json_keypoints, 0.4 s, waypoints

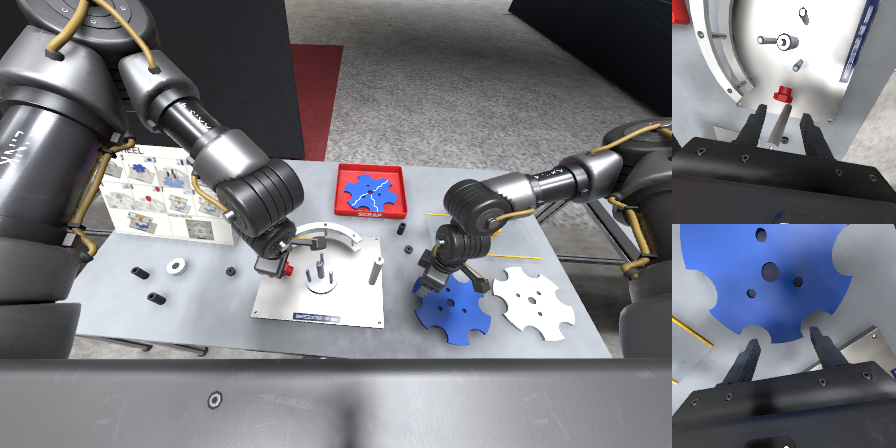R 352 -246 55, 0 0 -100, -83 56 0, 70. L 371 125 148, 23 7 -97, -95 23 -21, 48. Base. Head 0 54. Camera 123 -1 639, 58 0 -81, 0 -100 0
{"right": {"points": [351.5, -246.6, 174.6, 388.6, -271.7, 54.6, 314.5, -221.3, 54.6]}, "left": {"points": [343.6, 116.7, 265.0, 338.8, 133.2, 141.5, 403.1, 117.5, 155.4]}, "base": [0.0, 0.0, 0.000], "head": [-0.001, 0.948]}

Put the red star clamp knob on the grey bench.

{"right": {"points": [351.3, -245.7, 174.8, 388.5, -270.9, 54.8, 314.4, -220.5, 54.8]}, "left": {"points": [340.7, 115.1, 248.0, 338.8, 132.5, 124.6, 402.7, 116.3, 139.8]}}
